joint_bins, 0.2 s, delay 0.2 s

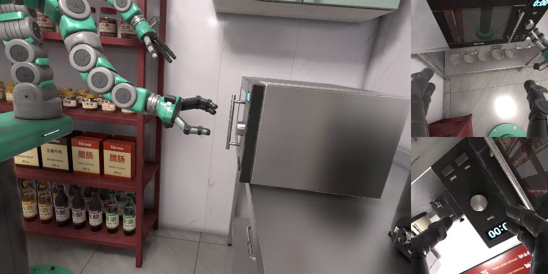R joints -23 12 -17 32 40 -18 -44, 754 -11 973, 99 1 -17, 8 85 51, 78, tips 0 -48 145, 12 46 146, -12 46 146. L joints 14 -4 13 31 -19 10 76, 537 286 1136, 67 -10 -73, -17 -99 -1, 126, tips 0 75 145, 12 -74 147, -12 -74 147. Camera 801 -697 1123, -7 96 -28, 99 10 9

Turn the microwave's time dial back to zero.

128 128 128 128 128 129 128 159 128 128 128 128 128 128 128 128 128 128 128 128 128 128 128 128 255 128 128 128 128 128 128 128 128 128
